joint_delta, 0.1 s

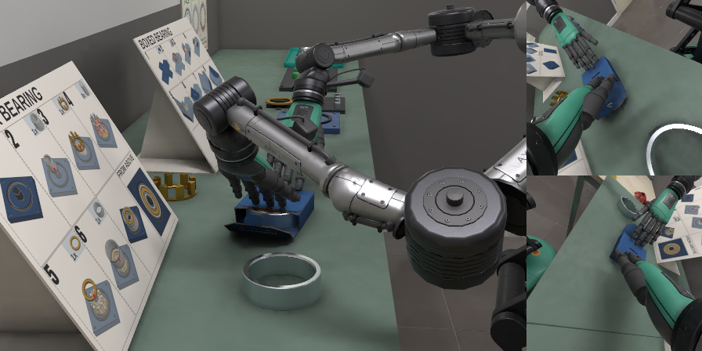R joints 89 39 -90 90 106 -60 -47, 499 -51 23, 0 -7 -100, -2 100 -7, 31, tips 56 104 74, 27 143 97, 5 156 98, -17 145 97, -40 123 85. L joints 49 50 -34 95 87 -90 -56, 489 233 32, -1 12 -99, -6 99 12, 30, tips 56 -104 75, 27 -143 97, 4 -154 101, -18 -145 98, -40 -122 85. Torso joints 231. Base. Camera 161 1061 426, 34 -88 -32, -93 -36 -1

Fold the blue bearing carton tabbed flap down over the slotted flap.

R498489493490491498504499t500500500i500500500m499497504r500500500l500500500 L505497493494491495502498t501500500i500500500m499504505r500500500l500500500 B500500500
